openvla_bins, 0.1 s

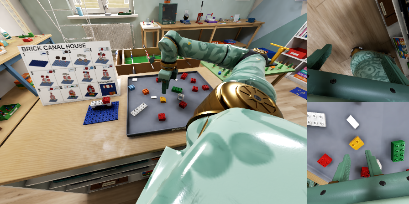R 62 -67 532, -1 70 72, 39 -66 64, 33. L -351 494 306, 0 69 72, 53 -61 59, 110. Base. Head -58 46. Camera 1229, 0 -69 -72

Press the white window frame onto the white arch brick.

148 129 133 127 132 135 77 128 128 128 128 128 128 255 128 128 128 128 128
